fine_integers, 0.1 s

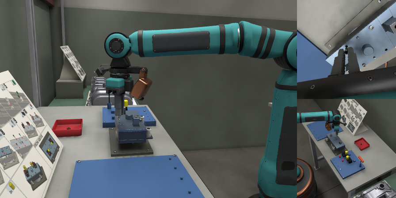R 603 -20 1006, 0 0 -100, -22 -97 0, 8. Camera 450 753 1241, 7 -97 -23, -100 -8 3
60251,-2038,100647,-31202,3523,16,838

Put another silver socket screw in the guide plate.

60256,-2022,100133,-31202,3524,17,36
